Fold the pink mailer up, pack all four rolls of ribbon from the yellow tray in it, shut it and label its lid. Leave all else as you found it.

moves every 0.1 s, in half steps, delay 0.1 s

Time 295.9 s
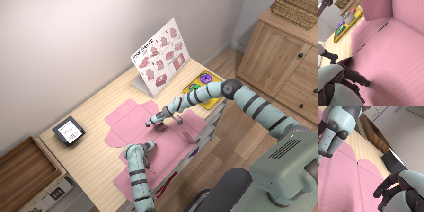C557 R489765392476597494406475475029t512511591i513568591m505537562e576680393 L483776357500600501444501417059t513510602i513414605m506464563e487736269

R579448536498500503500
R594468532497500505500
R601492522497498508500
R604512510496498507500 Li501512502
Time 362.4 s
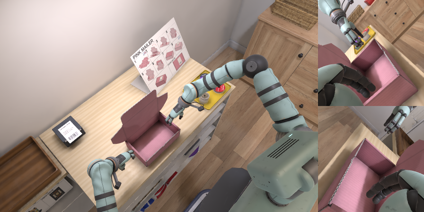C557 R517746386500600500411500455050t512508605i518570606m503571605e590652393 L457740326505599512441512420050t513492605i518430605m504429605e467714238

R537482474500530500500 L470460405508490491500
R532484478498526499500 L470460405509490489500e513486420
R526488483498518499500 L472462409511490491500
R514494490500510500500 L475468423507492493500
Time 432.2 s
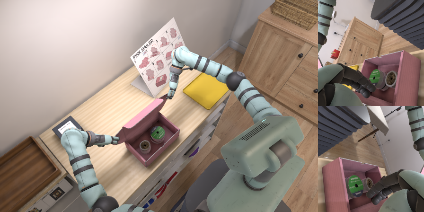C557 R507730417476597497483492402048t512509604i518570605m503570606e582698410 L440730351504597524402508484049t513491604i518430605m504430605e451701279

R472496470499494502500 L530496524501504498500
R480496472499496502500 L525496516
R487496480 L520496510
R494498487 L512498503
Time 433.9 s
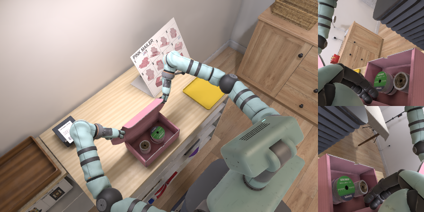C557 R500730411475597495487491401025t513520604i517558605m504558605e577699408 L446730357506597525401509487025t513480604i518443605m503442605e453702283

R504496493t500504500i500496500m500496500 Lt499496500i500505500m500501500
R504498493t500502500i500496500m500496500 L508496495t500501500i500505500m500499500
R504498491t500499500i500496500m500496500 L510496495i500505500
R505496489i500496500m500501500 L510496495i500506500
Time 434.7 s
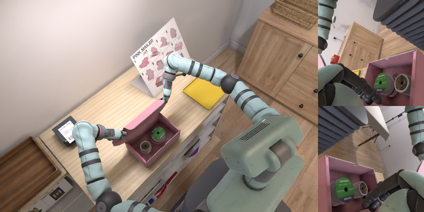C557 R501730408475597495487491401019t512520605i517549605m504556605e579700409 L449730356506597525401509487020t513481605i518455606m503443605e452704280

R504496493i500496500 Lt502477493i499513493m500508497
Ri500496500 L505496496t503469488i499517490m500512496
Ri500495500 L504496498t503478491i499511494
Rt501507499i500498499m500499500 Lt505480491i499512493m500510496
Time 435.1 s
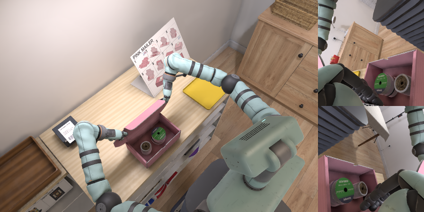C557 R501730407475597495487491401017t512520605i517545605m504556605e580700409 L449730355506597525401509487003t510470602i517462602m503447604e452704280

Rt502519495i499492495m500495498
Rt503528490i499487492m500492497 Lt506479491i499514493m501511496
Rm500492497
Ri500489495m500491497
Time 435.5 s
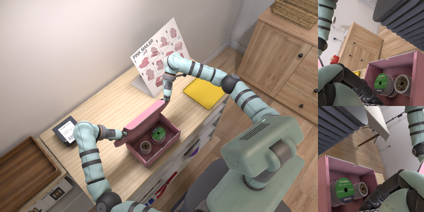C557 R501730407475597494487491401003t511531602i517539602m504554604e580700409 L449730355506597525401509487002t510470602i517463603m504449604e452704280

Rt505519492i499489494m500491496 Lt507477490i498515492m500510496
R502496497t506520491i499486493m500489496
Rt506521491i499486493 Lt508476490i498515492
R502496497t506522490m500489496
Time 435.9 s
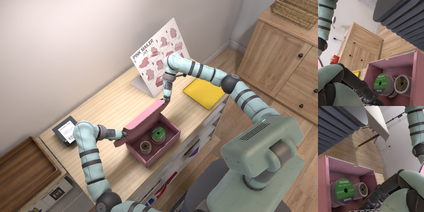C557 R501730407475597494487491401001t510531603i518538602m504552604e580700409 L449730355506597525401509487001t510470603i517464603m504450605e452704280

hold
Rt507524489i498486493m500489495 Lt509475489i498515491m500510496
R501496498
R502496494497504501500 L507498497501498498500
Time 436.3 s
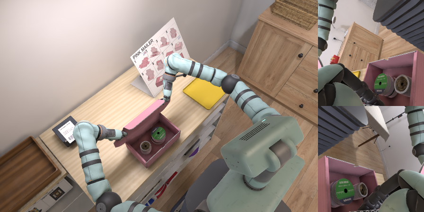C557 R501730407476597494487491401001t510530603i517537603m503551605e579700409 L449730355506597524401509487001t510471603i517464603m504450605e452704280

R506498487493510503500 L513498494503492495500
R508498481490516505500 L520498494507484490500
R507498474485522509500t508526488m501491496 L527500496510478485500t509473487m500507496
R504498472482526512500 L528500497509474482500
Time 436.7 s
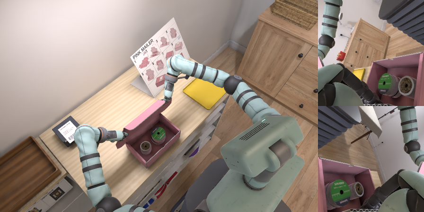C557 R503730404471595490476483404000t511529603i517537603m503546603e586705410 L453730355509595529404517477000t512471604i517464603m504454603e452709274

R497498475482530512500i498486492m500497499 L526500500510472480500m500503498
R494500477482530512500i498484491m500499500 L521502504512470482500
R493500478482530512500 L519502508513470484500t507474488i498518489m500501500e519550471
R490500479484532513500i498481489e534532491 L520502510513468484500
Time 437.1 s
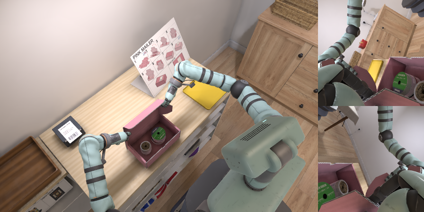C557 R501730399461591487457469415000t513530603i518540605m504544602e595713409 L457730355513591539415531458000t514470603i517461604m504455603e454718266

R487500480486530515500 L520502513515468484500t506476489i497520488
R485502479486530515500t504524489m500498499 L521502516517470485500
R485504476485530516500 L521504516516470487500t504477489m500503498
R491508473491524518500t504526488i498482490 L522508507517476492500i497519489
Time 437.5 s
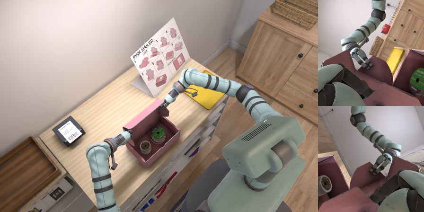C557 R499730396449585489442457431001t514528604i517539604m504543602e602719406 L461730358511585551430543443001t515472604i518460605m504456602e459727260

R505516470503514521500 L528516494521486501500
R516522468509504523500 L530522484521494509500
R521524468510500521500 L529524478521498511500
R520528473511498519500 L526528479520502513500
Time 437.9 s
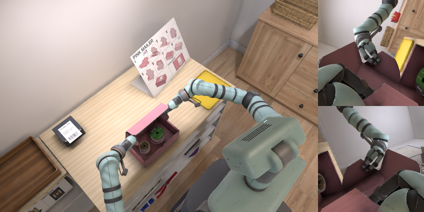C557 R502734390437578500443454432001t512528603i518540605m504542602e611727402 L466734355501578563432546443000t514471603i518460605m504458601e466737252

R519530474512496518500 L525530480518504512500
R518532476512496518500 L522532481517504511500
R516534479512496518500 L519534481516502513500
R515536481512496518500 L516536482517502514500
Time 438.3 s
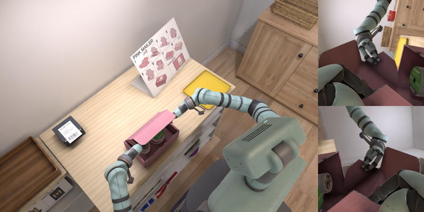C557 R506740387428569509448456427000t509529603i518540605m504543602e618735394 L470740350492569571427544448000t512471603i518460605m504458601e476745245

R514538483513496516500t510526489i497480489m500499499 L517538485517504514500t508476490i497521488
R513540484513496516500 L513538487516504513500
R511540486513496516500t512525489i497480488m500498499 L510540488516504513500
R508538488510496514500 L508538491514504511500
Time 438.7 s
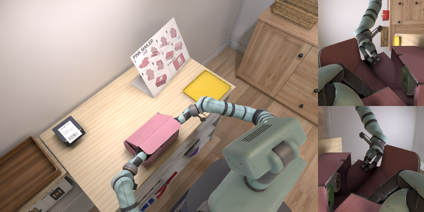C557 R510748384421559516454459421000t507530602i518540605m504543602e624743385 L472748347484558580421541454000t510470603i518460605m504457601e487751240

R505532492508496513500t514525489 L506530494512502508500e540522500
R502522494505496508500 L505520496507502504500
Rt516524490 L504510501t511477490i497522487m500503499
L503502502
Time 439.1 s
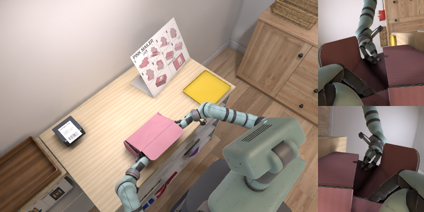C557 R511752384417552519456460419000t507530602i518539604m503543602e625747379 L473753346481552583419539457000t510470603i518460605m504457602e493755239

R498502496498498499500
Rt516525489
R498502496498496499500t517524489i497480488
R499500497t509513496i498489495m500499499 L502500501t507488496i498512494m500501499
Rt499500500i500499500m500499500 L502498501t499500500i500501500m500501500
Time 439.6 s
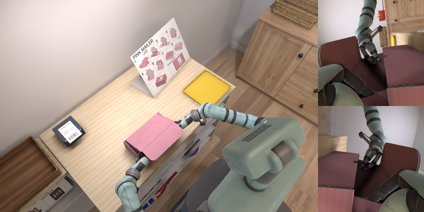C557 R511752384417552520456461419000t508530603i518539604m503543602e626747379 L473753346481552583419539457000t510470603i518460605m504457602e493755239

R501500498t500499500i500501500m500501500 L501498498t500501500i500499500m500499500
R503498499t500499500i499501499m500502500 L502496497t500501500i500499500m500498500
R510496495t502499500i500501499m500503500 L504494491t501501500i500499499m500497500
R520494487t502498500i500502499m500503500 L512494482t502501499i500495500m500496500
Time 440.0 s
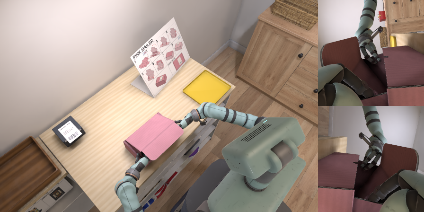C557 R511752384417553518457460419002t506528603i518541604m503545602e626747379 L473752346482553583419540457005t508474603i518458605m504456602e493754238

R530494479t504491501i500514501m500510502 L521496471t504506500i500483500m500489502
R539494473t504486501i500522500m500512502 L529496459t505514501i499474498m500487503
R550494485t504482501i499524500m500518502 L515494448t504519501i499474497m500483503
R562490511t503482501i499522500m500520502 L485490435t502518501i499479499m500482502
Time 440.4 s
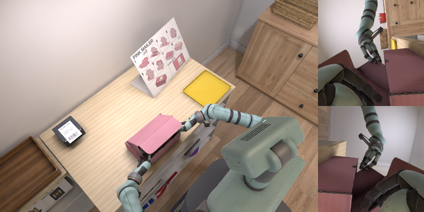C557 R518752379417553518457460419025t510518604i518557605m503555604e635745376 L477752338483553583419540457027t512482604i518442605m504445604e497754230

R565488540498498499500t502489501i500513501 L459484431t501510501i500489501m500484501
R562486562496498495500 L441478433498498496500t500504500
R542484568492500487500 L444466450492496487500
R508484558485500479500 L465450477484492480500e451462480
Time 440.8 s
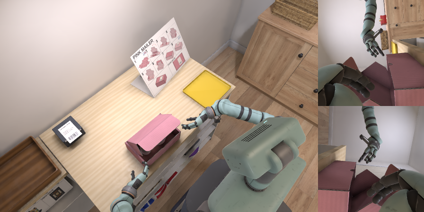C557 R532749389419556516456460420056t512505605i518574606m503573606e644738379 L468748324483555582420541456056t513495605i518426605m504427606e491746219

R481484547481500474500 L482442498480488475500e446460491
R468484541480502472500 L493442507479488474500e439456494
R466484538479502470500 L497444508479488474500
R469484537481500471500 L496442507479488474500
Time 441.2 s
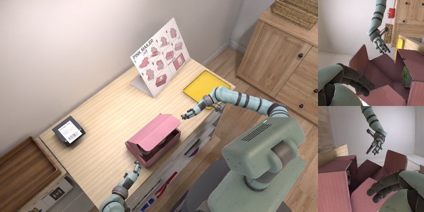C557 R528747399432573507448458426056t512505605i518574606m503573606e635727395 L464737323489570570433547442056t513495604i518426605m504427605e478736217

R468484534481500471500 L495442508480488475500
R468486534481502471500 L496444509481488474500
R464486536481502471500 L498442511480488472500
R460486536481500471500 L498442511479488474500
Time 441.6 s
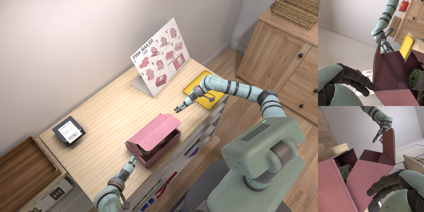C557 R521745407450587494438460433056t512505605i518574606m503573606e622719405 L463725325498582557449548429056t513495604i518426605m504427605e465722219

R449488534482502469500 L500444514480486475500
R437490531484502470500 L505446522485482476500
R424492522490502475500 L511450534488478478500
R408498509499502480500 L521454545490474482500
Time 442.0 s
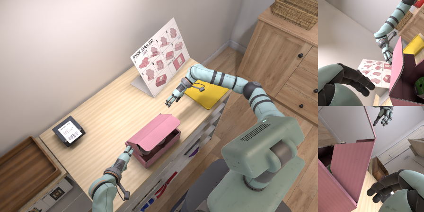C557 R509744415471594481429466438056t512505605i518574606m503573606e599712410 L464714329507589545468545417056t513495604i518426605m504427605e456707224

R403506492505500484500 L531462556495468490500e470468554
R405514474509500489500 L538472563501466496500e474490569
R413524458510502492500 L542476568504466498500e476504585
R426536442509502494500 L544480569503464499500e481512602
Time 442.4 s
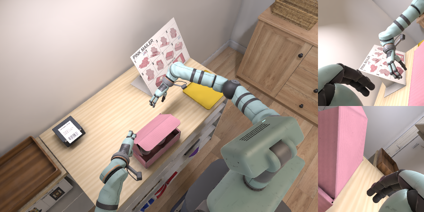C557 R488747412482597483426476437056t512505605i518574606m503573606e575708405 L470707342504590543492543410057t513495604i518426606m504427605e450703238

R441536440508500495500 L545482570504464501500
R456530447507500497500 L548486569504464501500
R472520463506502499500 L549492568503464502500
R489508483 L550498563503464502500
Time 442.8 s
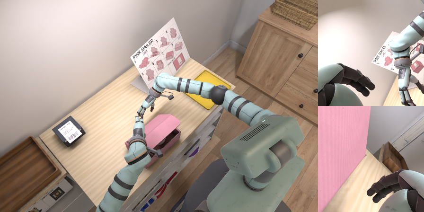C557 R475754401487598488425482437056t512505605i518574606m503573606e565710399 L478704358492590544517544412057t513495604i518426606m504427605e449704264

L552504563503464502500
L552506563501464503500
L547506557501466503500
L540506545502472501500
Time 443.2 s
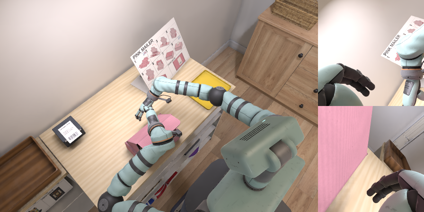C557 R475755400487598489424483437056t512505605i518574606m503573606e565710399 L488705372480589541540546421057t513495604i518426606m504427605e457706290

L527504527502482501500
L513500509
hold
hold
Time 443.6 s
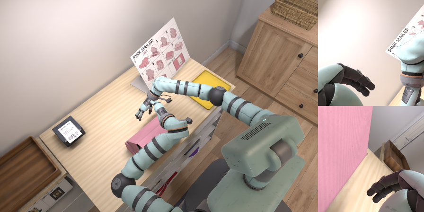C557 R475755400486598489424482437056t512505605i518574606m503573606e565710399 L492706377475588539548547426057t513495604i518426606m504427605e462708297

hold
hold
R519516481500502500500 L508508491
R533532467500504500500 L515516484500502500500
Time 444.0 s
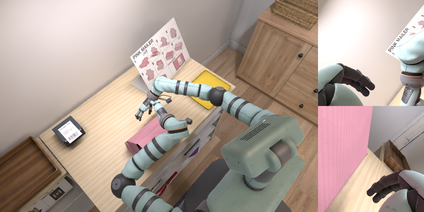C557 R475756399486598489424482437056t512505605i518574606m503573606e568712399 L492707377475588539548547426057t513495604i518426606m504427605e463708297

R531522470 L520524477500504500500
R521508478 L523528472502504501500
R511502486 L524532470
L523534472503500502500
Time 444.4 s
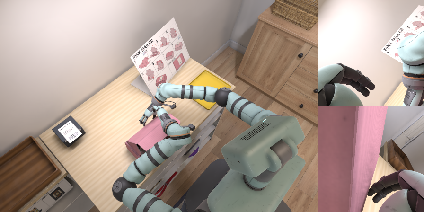C557 R481761394486598489423483438056t512505605i518574606m503573606e574716401 L497713372475588541546548425057t513495604i518426606m504427605e463715294

L521538475508500505500
L519542479512500508500e499522480
Re496494502 L515546484515500510500e494514480
L509546489518500512500e494510477
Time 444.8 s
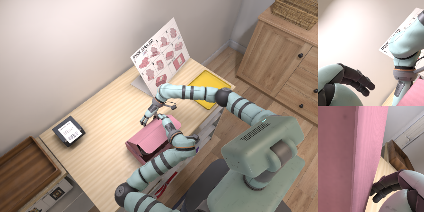C557 R481761394486598489423482438056t512505605i518574606m503573606e574715402 L501722367471583547544555429056t513495604i518426606m504427605e464720290

L501548496518500512500e493506478
Rt501506500i499497500m500498500 L494550501517500511500e492502483
Rt501511500i499494500m500497500 L491550506517500511500e494502487
Rt501513499i499492499m500496499 L491548506515500510500t500499501e497504491
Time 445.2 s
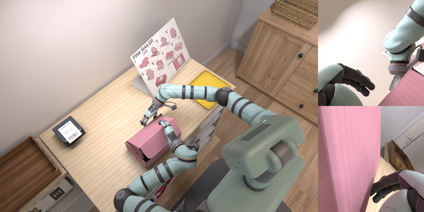C557 R481760394486598489423482438053t512507605i518573606m503572606e574715402 L501733367464573558538568437057t513496604i518426606m504427605e463722286

Rt501508499i500495499m500498499 L497550501512500508500t500498501e503510492
Rt501501500i500499500m500500499 L503548495507500504500e505516492
Rt501496500i501503500m500502500 L504540493503500502500e507514493
Rt501494500 L504530493t500498500e505510496
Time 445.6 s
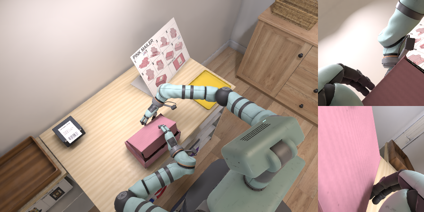C557 R481761394486598489423482438041t512515604i517568605m503570605e574715402 L501743367461567563535574442057t513496605i518426606m504427605e464725284

Rt501494500i501503500m500502500 L504516498
Rt501495500i500503500 Lt500496500i500504500m500502500
Rt501496500m500502500 Lt500494500i500505500m500503499
Rt501497500 L500498500i500506500
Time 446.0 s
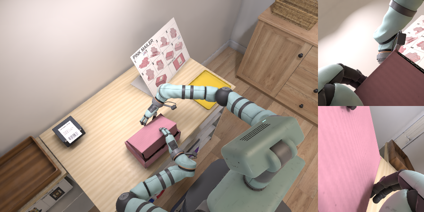C557 R481761394486598489423482438048t512510604i517570605m503572605e574715402 L501746366461567563535574443057t513495605i518426605m504426605e465726284

Rt501497500i501502500 Lt500494500m500504500
L503498495495500497500
L508496488490500493500
Rt501498500i500501500 L511498483485500490500t500496500i500504500m500502500
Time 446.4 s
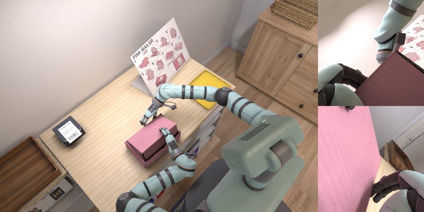C557 R481761394486598489423482438052t512507604i518572605m503573605e574715402 L502747366462569561536572441054t513494605i518427605m504428605e465727283

Rt500498500i500501500 L513506480485500490500t500498500i500503500
Rt500498500 L512520482490500493500t500501500i500502500
L513532484i500501500m500501500e506510494
L510538488t500503500i500499500m499498500e507510497
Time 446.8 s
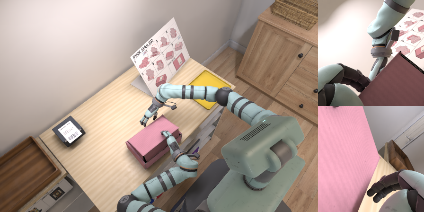C557 R481761394486598489423482438055t512506604i518573605m503573605e574715402 L505750362466577555540564435052t513492605i518427605m504428606e466730281

L508538491e506512494
L504522493t500502500e504506498
L501506498
hold
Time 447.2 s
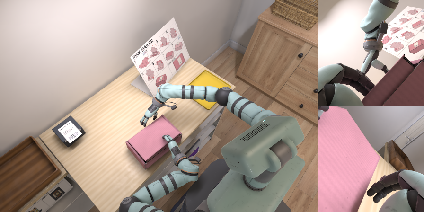C557 R481761394486598489423482438055t512505604i518573605m503573605e574715402 L506756360466577555540564435057t513494605i518425605m503425605e467731281

L501498498
Lm500501499
L500506500i500502500
R500498500 L500516500m501502500
L501520498
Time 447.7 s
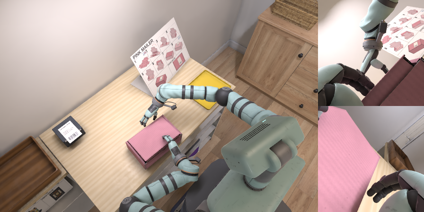C557 R481761394486598489423482438055t512505604i518573605m503573605e574715401 L506758360466577555540564435057t513495605i518425605m503425605e468732280

R501498498 L501516498500500500500i500502501
L501508498m500502500
L501502498
hold
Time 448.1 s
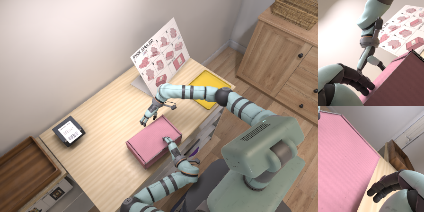C557 R481761394486598489423482438055t512505604i518573605m503573605e574715401 L506761360466576555540564435056t513495605i518426606m504426605e468733280

Li499502500
hold
Li500502499
Rt500502500i500498500m500499500 Li500499499m500501500
R496482507t500506500i500494500m500495500 L501478498t500494500i500497500
R489462521 L503452495t500489500m500500501e492488505
R497438522t500505500i500495500m500495500 L486440481502498501500t500489500m500499500e479478491
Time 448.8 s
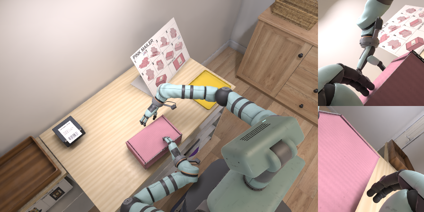C557 R480759395486598489423482438049t512508604i518570605m503571605e572713402 L506758360466577555540564435055t513493605i517425605m504427605e467732280

R513416516t500505500i500495500m500495500 L458440466503496502500t500501500i500503500m500501500e462470466
R534410503502502497500t500504500i500495500 L436456451503494502500t500494499i500510500m500506499e451462444
R554418490505502492500t500504500i500495500m500495500 L423476443505494503500t500499500i500501500m500503500e449454428
R569432478509500489500t500504500i500495500m500496500 L416486438505492503500t500497500i500504500m500507500e450446420
